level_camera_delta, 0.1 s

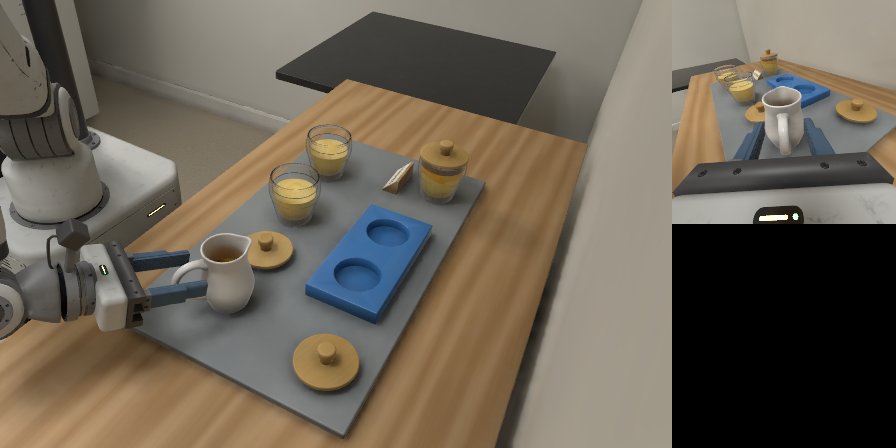R -165 504 513, 82 26 52, 53 1 -85, 54. Camera 1394, 4 62 78, 100 -6 0

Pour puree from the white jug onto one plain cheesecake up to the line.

R506507504500500499500
